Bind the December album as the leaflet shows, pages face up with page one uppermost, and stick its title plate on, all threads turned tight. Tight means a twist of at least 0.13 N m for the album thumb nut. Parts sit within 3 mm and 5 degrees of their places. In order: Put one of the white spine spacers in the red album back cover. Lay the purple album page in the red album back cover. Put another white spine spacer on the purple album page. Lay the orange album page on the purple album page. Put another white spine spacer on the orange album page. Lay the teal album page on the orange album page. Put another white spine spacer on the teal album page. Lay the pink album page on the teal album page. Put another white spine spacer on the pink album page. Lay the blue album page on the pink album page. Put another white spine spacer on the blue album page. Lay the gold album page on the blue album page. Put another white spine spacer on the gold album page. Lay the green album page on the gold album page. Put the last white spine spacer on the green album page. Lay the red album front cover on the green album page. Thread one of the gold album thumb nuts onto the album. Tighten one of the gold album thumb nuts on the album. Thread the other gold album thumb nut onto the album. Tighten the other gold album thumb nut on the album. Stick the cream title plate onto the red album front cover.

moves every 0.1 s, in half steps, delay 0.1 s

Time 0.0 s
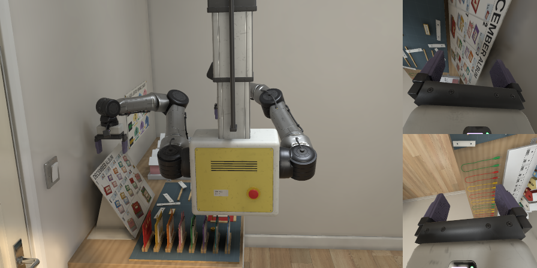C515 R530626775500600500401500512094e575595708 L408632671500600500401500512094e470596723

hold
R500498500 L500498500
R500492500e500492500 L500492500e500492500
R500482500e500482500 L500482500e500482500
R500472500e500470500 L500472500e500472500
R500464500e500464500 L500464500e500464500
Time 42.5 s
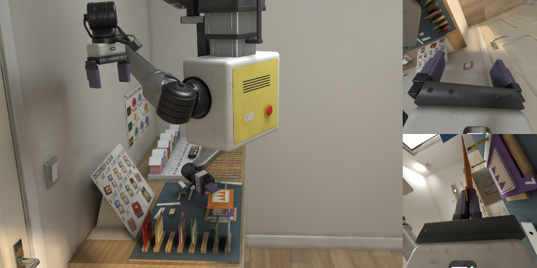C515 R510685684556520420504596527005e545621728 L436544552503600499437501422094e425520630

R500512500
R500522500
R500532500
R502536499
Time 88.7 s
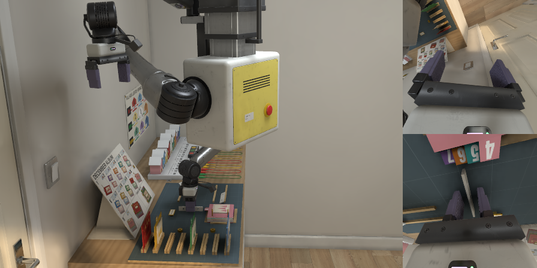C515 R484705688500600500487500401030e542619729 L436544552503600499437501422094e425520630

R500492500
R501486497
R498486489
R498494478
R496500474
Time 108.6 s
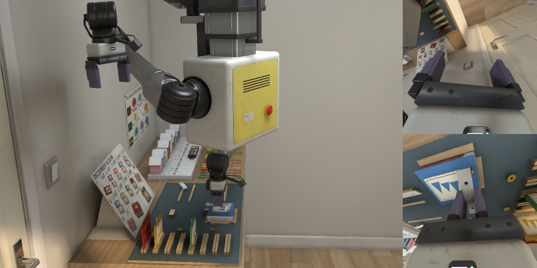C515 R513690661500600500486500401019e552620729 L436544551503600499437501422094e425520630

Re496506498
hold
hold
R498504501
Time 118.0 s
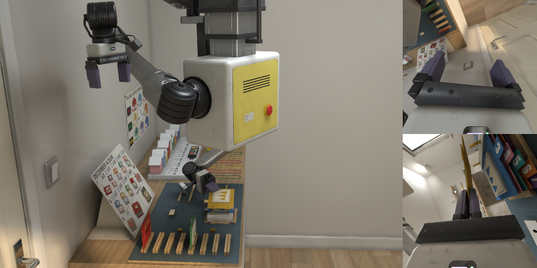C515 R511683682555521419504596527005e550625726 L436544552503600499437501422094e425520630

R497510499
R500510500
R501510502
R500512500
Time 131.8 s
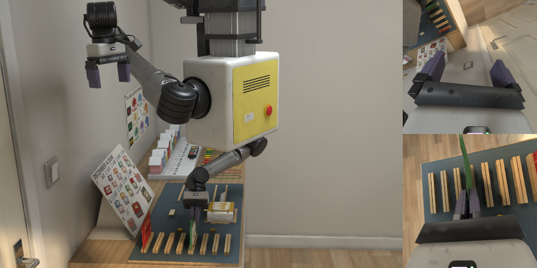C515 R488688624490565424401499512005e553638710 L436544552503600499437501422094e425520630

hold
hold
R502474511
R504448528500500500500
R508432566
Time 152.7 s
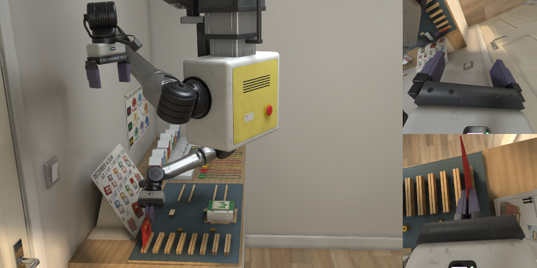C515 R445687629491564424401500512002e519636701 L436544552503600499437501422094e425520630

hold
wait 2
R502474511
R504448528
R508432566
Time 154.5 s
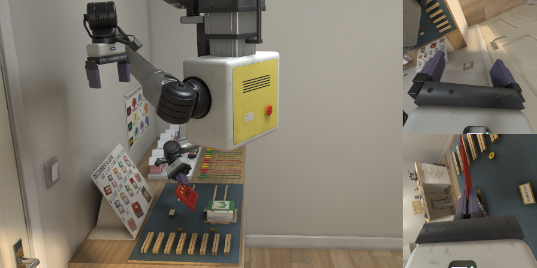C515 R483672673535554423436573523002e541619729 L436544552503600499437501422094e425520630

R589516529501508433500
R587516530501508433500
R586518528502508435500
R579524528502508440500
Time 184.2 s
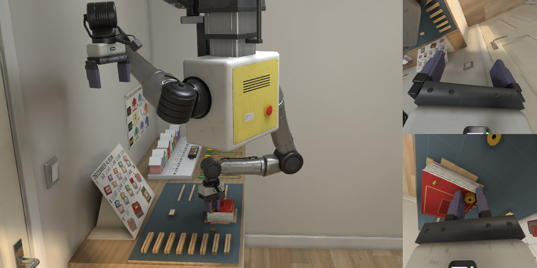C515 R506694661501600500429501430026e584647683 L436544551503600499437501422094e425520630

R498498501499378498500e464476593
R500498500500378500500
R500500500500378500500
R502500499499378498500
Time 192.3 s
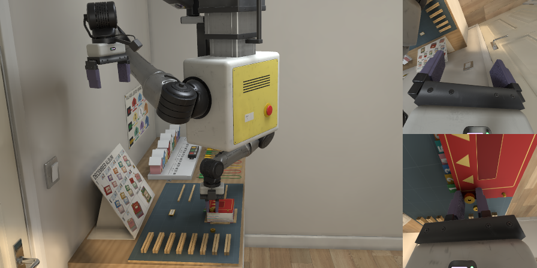C515 R506695661499600501599501515026e558629721 L436544551503600499437501422094e425520630

R500498500500378500500
R499500498500378500500
R500500500500378500500
R500500500500378500500
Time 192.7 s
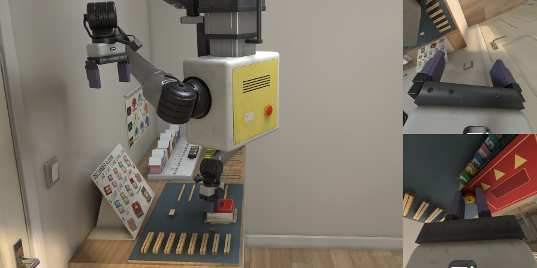C515 R506694661499600500552501585026e546622728 L436544552503600499437501422094e425520630

R500500500502376499500
R499500498502376499500
R500500500500386500474
R501498502499428498500
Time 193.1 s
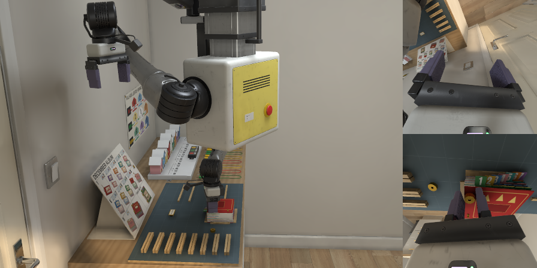C515 R506695661499600500467500595026e532614731 L436544552503600499437501422094e425520630

R501498502499472498500
hold
R500500500500500500500
R500500500
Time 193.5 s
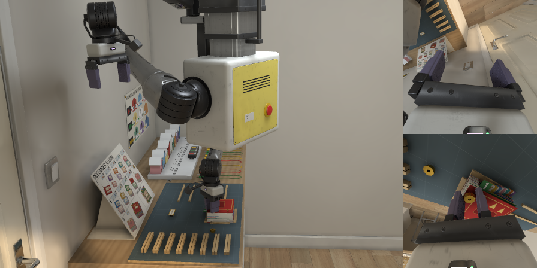C515 R506694661500600499448501585026e529612731 L436544552503600499437501422094e425520630

hold
hold
hold
hold
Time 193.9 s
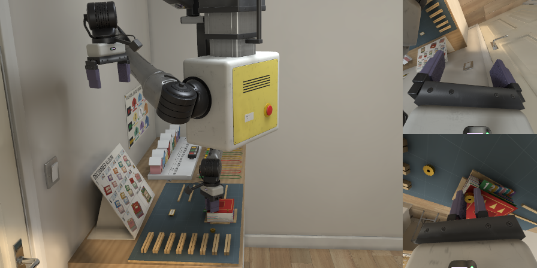C515 R506694661500600499448501585019e529612731 L436544552503600499437501422094e425520630

R500500500500508500500
R500502500500548500500
R500502500500590500500
R500502500500614500500
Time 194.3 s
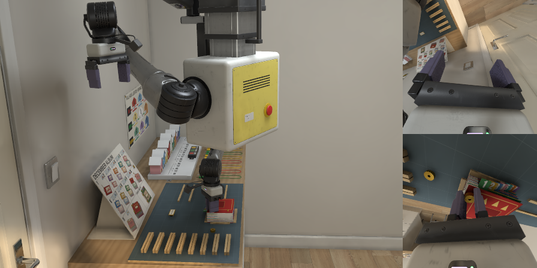C515 R506694661500600499476501597019e535615731 L436544552503600499437501422094e425520630

R498502501500618500500
R498502501500620500500
R498502501500620500500
R498502501500620500500
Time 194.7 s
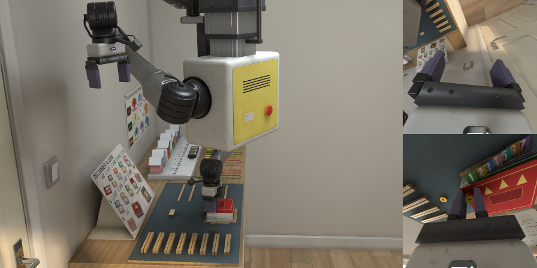C515 R506694661500600500557501582019e549624726 L436544551503600499437501422094e425520630

R498502501500618500500
R498502501501618502500
R499502503501620502500
R499502503498620501500
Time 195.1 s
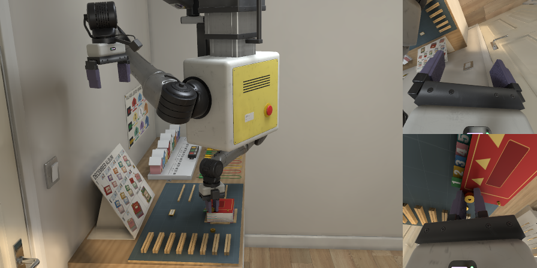C515 R506694661499600500599501512019e560631720 L436544551503600499437501422094e425520630

R499502503498618501500
R501502502500618500500
R501502502502618499500
R501502502500620500500
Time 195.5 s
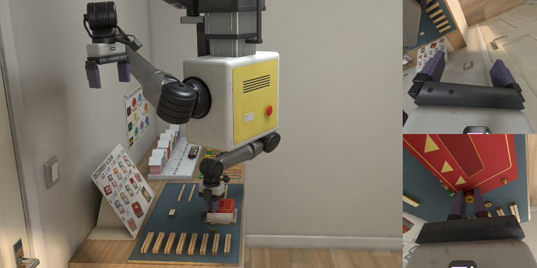C515 R506694661499600500575501434019e570637710 L436544551503600499437501422094e425520630

R501502502500620500500e539524449
R501502502500618500500
R500502500500618500500
R498502501500618500500
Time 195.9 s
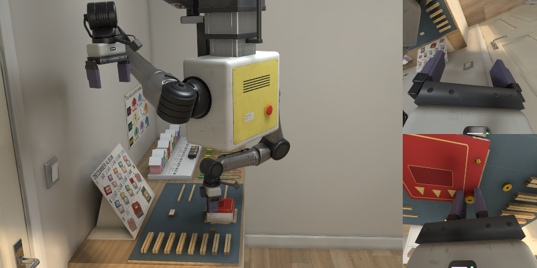C515 R506695661500600501501501400019e578642699 L436544551503600499437501422094e425520630

R498500501500620500500
R498500501500620500500
R498500501500620500500
R500502500500618500500e525518409
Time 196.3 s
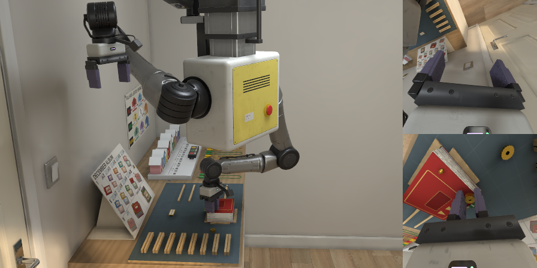C515 R506695661501600500425501434019e584647682 L436544551503600499437501422094e425520630

R502502499501618502500
R500502500501618502500
R502500499500612500500e508510396
R502500499500572500500
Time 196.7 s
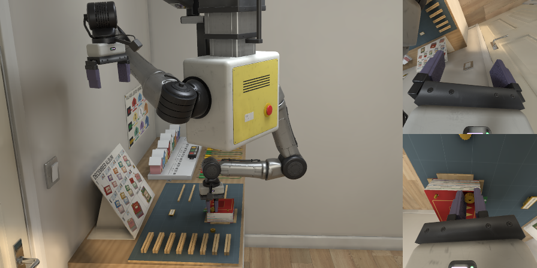C515 R506695661500600500400500510019e587649661 L436544551503600499437501422094e425520630

R502500499500528500500
hold
R500500500500500500500
R500500500500504500500
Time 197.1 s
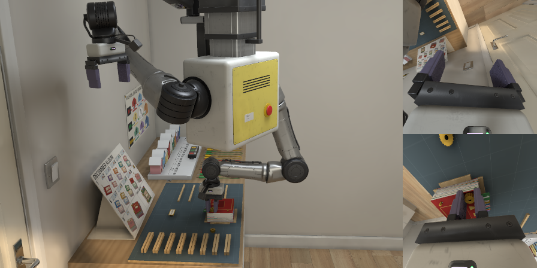C515 R506695661500600500403500523019e588649658 L436544551503600499437501422094e425520630

R500500500500522500500
R500500500500538500500
R502500499500530500500
hold
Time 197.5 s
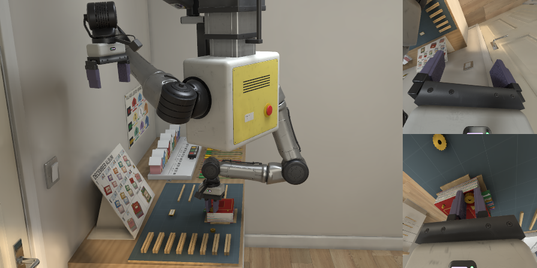C515 R506695661500600500409500541019e587650652 L436544551503600499437501422094e425520630

R500500500
hold
R500500500500500500510
R500500500500500500508
hold
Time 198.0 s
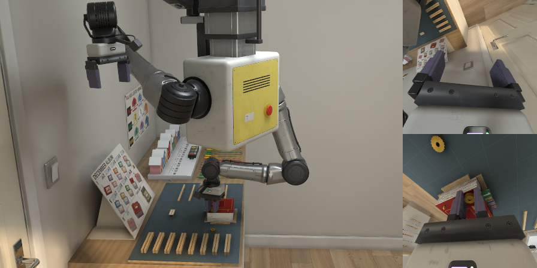C515 R506695661500600500409500541019e587650651 L436544552503600499437501422094e425520630

hold
hold
hold
R500496500
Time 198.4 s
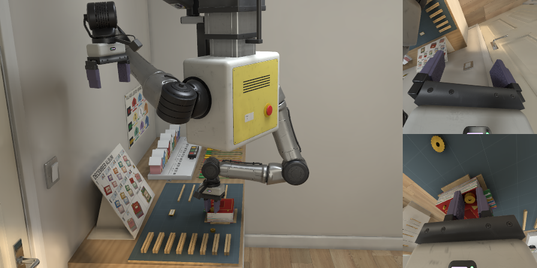C515 R506695661500600500409500541027e587650651 L436544552503600499437501422094e425520630

R499478498500496500500
R500460496500488500511
R499466487500466500500e501500532
R499486477500442500500e501498551
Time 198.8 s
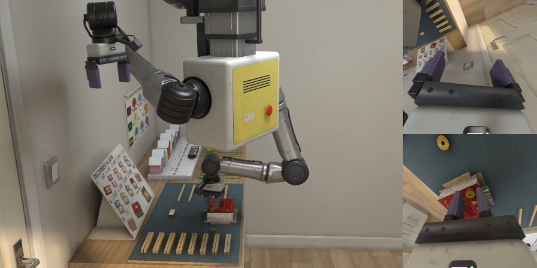C515 R506689660500600500405500531027e587650654 L436544551503600499437501422094e425520630

R501498468500420500500e498498565
R502502461500408500500e492500569
R499502458500400500500e484500572
R499502458500396500500e475498570
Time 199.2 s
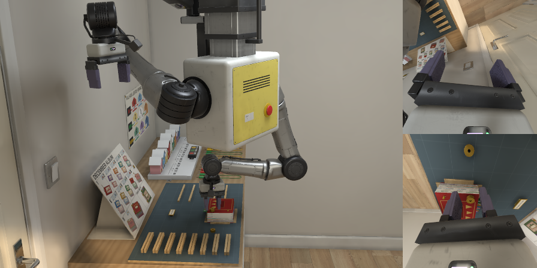C515 R506689652500600500405500469038e586649668 L436544552503600499437501422094e425520630

R499506458500396500500e470498564
R499510458499396498500e464498558
R499510458497396499500e458498553
R499510461498398501500e454498550
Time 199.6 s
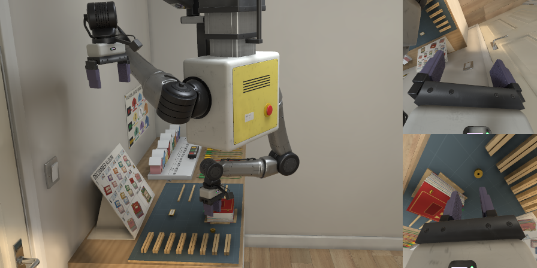C515 R506690644500600500451500413038e579649680 L436544551503600499437501422094e425520630

R500516469500402500500
R498522478500406500500
R498524489499420498500
R501522497499438498500
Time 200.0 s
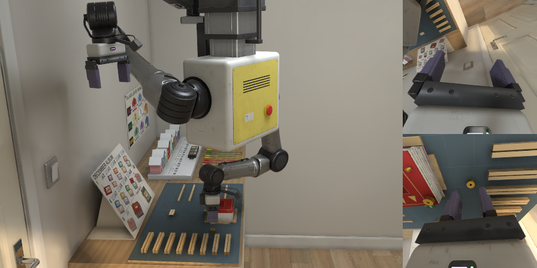C515 R506695639500600501515501401038e570648689 L436544552503600499437501422094e425520630

R502516499498458501500
R502510499498474501500
R499506498500486500500
hold
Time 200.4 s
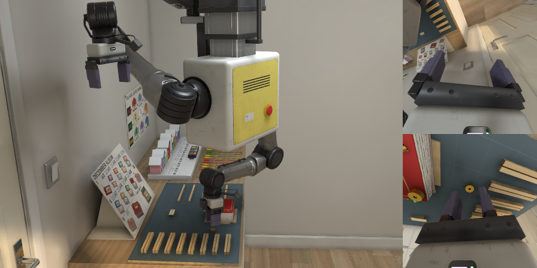C515 R506697639500600500537500407038e567647693 L436544552503600499437501422094e425520630

hold
hold
R501520502500500500490
R500540500
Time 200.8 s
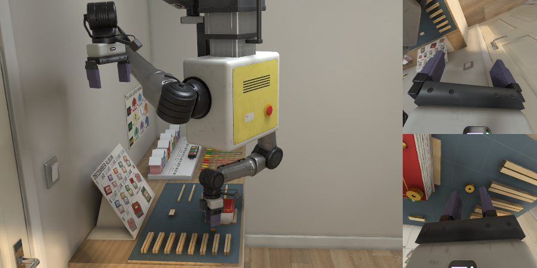C515 R506698639500600500537500407038e567647692 L436544552503600499437501422094e425520630

R500544500
R500532500
R500520500
hold
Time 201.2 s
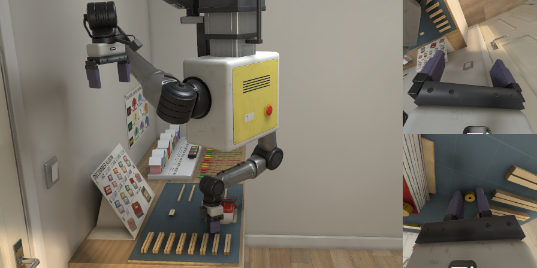C515 R506706639500600500538500407028e567648691 L436544552503600499437501422094e425520630

R500502500
hold
R500500500500500500472
hold
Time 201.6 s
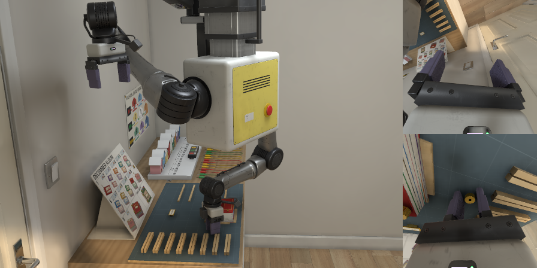C515 R506706639500600500538500407028e567648691 L436544552503600499437501422094e425520630

R500500500
hold
hold
hold
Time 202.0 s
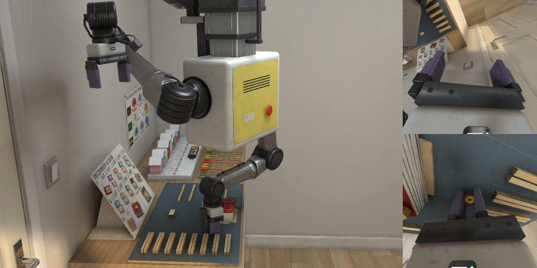C515 R506706639500600500538500407019e567648691 L436544552503600499437501422094e425520630

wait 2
R501482502500488500500
R505466504500470500500
R507466512500446500500e477482545
R510478515500426500500e467476556
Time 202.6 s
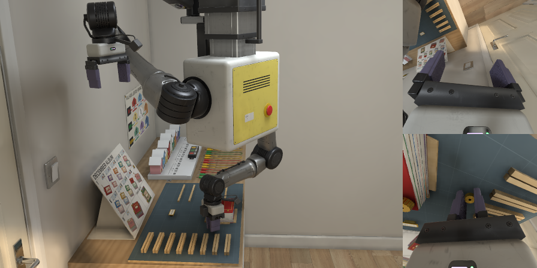C515 R506702639500600500550500414019e565646696 L436544552503600499437501422094e425520630

R512484519500408500500
R515482516499396498500
R516482518499392498500
R514480519500390500500
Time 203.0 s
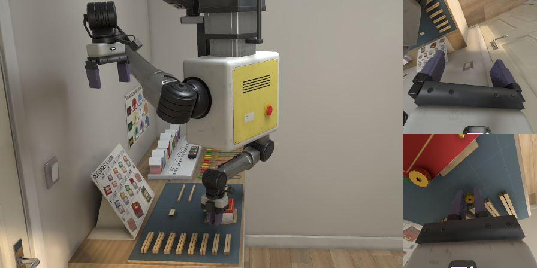C515 R509698643500600500593500464019e557639709 L436544552503600499437501422094e425520630

R514480519500390500500
R514480519500390500500
R514482519499390498500e443452548
R516482518501390497500e439450546
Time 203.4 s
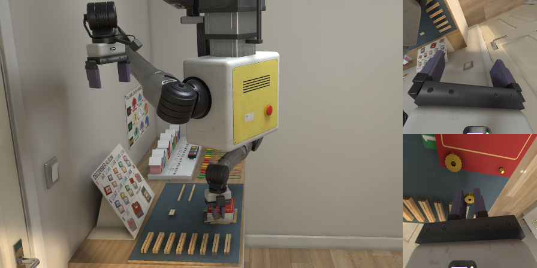C515 R512694647499600500591501541019e547630720 L436544552503600499437501422094e425520630

R514480519500390500500e440448540
R514480519500390500500
R514482519500392500500
R514484519500392500500e473462524
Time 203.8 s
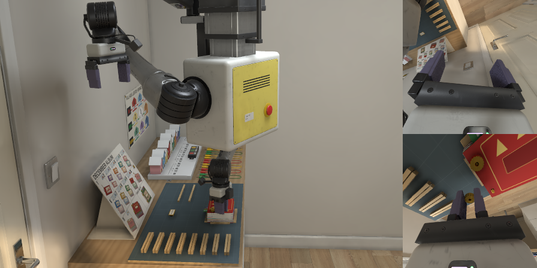C515 R515690651500600500536500593019e535620727 L436544552503600499437501422094e425520630

R517490520499390498500e513482518
R520498520499390498500e533492515
R517504520500394500500e512484516
R516506521500398500500e478472514
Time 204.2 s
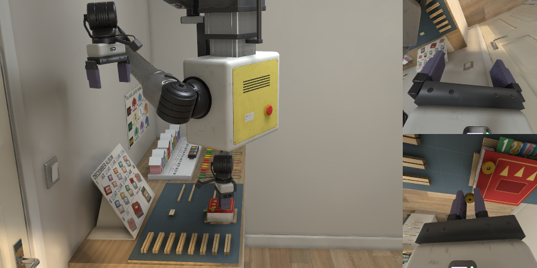C515 R519688655500600499459501591019e537616731 L436544552503600499437501422094e425520630

R512508519500412500500
R510506515500430500500
R508504509500452500500
R506502506500470500500
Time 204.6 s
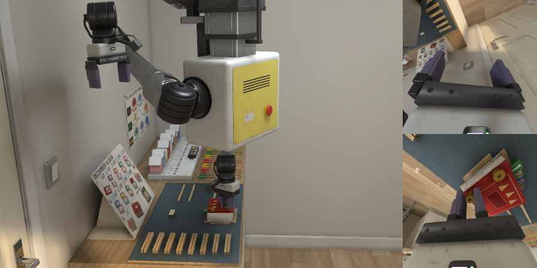C515 R521690658500600500416500554019e529610733 L436544552503600499437501422094e425520630

R504502502500486500500
R501500502
hold
R500500500500500500500
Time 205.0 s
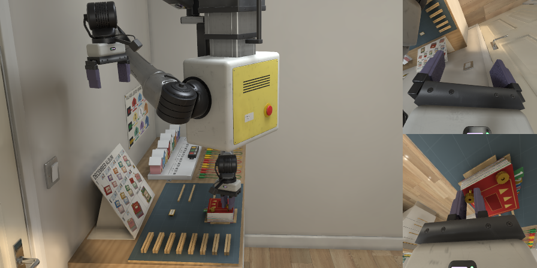C515 R522690659500600500411500546019e528609733 L436544552503600499437501422094e425520630

hold
R500508500
R498514501
R498518501
R498516501
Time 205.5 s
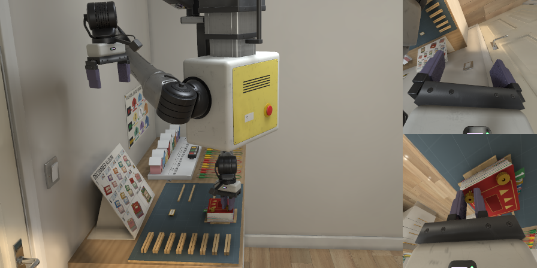C515 R522692659500600500411500546019e528610732 L436544552503600499437501422094e425520630

R500510500
hold
hold
R500502500500550500500
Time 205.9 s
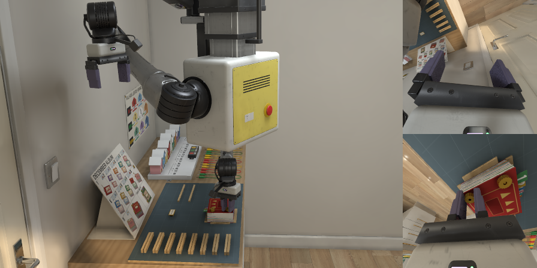C515 R522694659500600500411500546019e528611732 L436544552503600499437501422094e425520630

R500502500500600500500
R502502499500624500500
R502502499500624500500
R502502499500626500500
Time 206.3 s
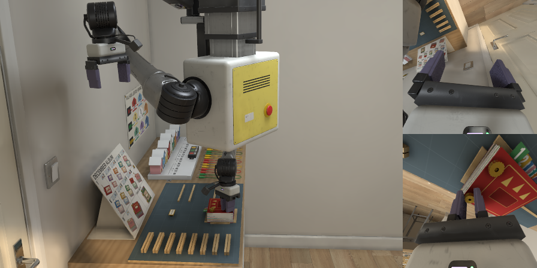C515 R522694659500600500458500591019e546618731 L436544552503600499437501422094e425520630

R502502499500626500500
R502502499500626500500
R502502499500626500500
R502502499500626500500
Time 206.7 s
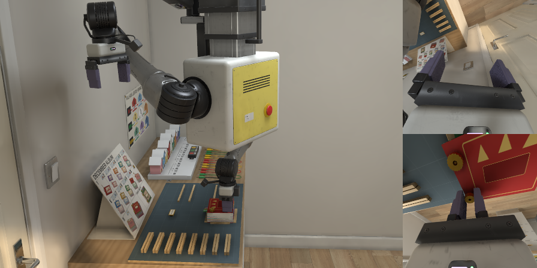C515 R522694659500600500544500590019e561624726 L436544552503600499437501422094e425520630

R502502499500626500500
R502502499499626498500
R502500499499626498500
R502500499500626500500
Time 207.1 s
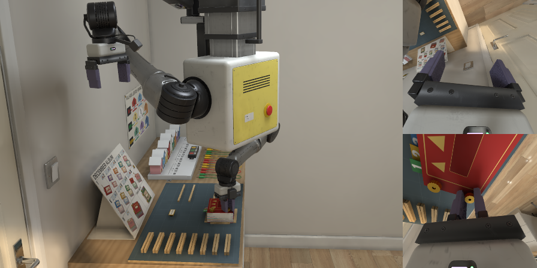C515 R522694659500600500598500521019e574629719 L436544552503600499437501422094e425520630

R500500500500626500500
R500500500500626500500
R500500500500626500500
R500500500500624500500
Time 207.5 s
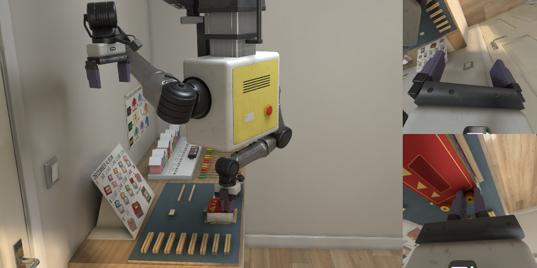C515 R522694659500600500578500437019e584633710 L436544551503600499437501422094e425520630

R500500500500624500500
R500500500500624500500
R500500500500626500500e539516438
R500500500500626500500
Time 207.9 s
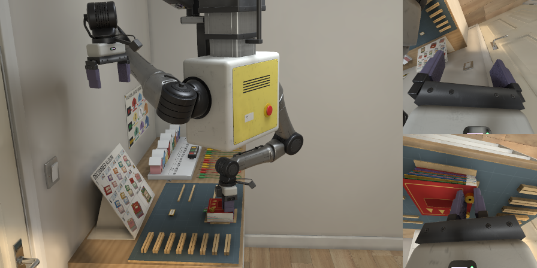C515 R522694659500600500500500400019e593637697 L436544551503600499437501422094e425520630

R500500500500626500500
R500500500500624500500
R500500500500624500500
R500500500500624500500e525514401
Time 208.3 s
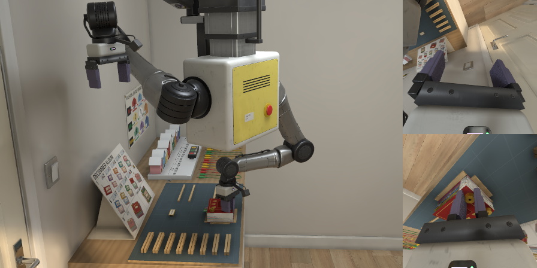C515 R522694659500600500422500438019e600640680 L436544551503600499437501422094e425520630

R500500500500624500500
R500500500500624500500
R500500500500616500500e504504382
R500500500500576500500
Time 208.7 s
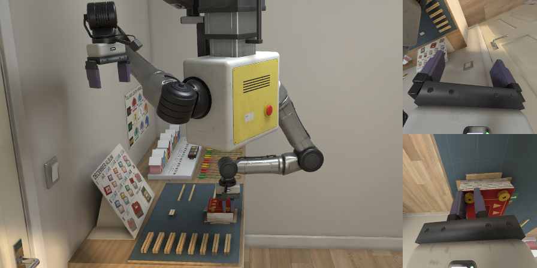C515 R522694659500600500402500521019e603642656 L436544551503600499437501422094e425520630

R500500500500530500500
hold
hold
R500500500500498500510
